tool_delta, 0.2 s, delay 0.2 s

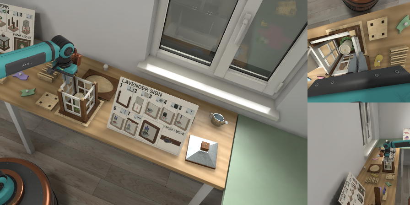R -300 1003 934, 0 100 0, -94 0 34, 5. Base. Camera 1953, 12 76 64, 99 -15 0

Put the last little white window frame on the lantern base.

R500500524500500500495 B500500500
